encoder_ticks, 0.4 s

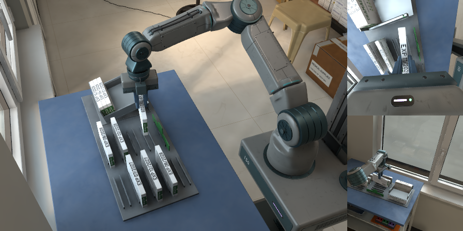R joints -93 -58 -92 99 -59 83 -73, 468 -293 169, 1 1 -100, -99 13 -1, 15. Torso joints 524. Base. Camera 648 541 976, -23 -66 -71, -94 34 0
989,1383,999,3175,1382,2991,1222,15,524,0,0,2048

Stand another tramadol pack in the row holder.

959,1419,925,3071,1427,2983,1528,11,524,0,0,2048
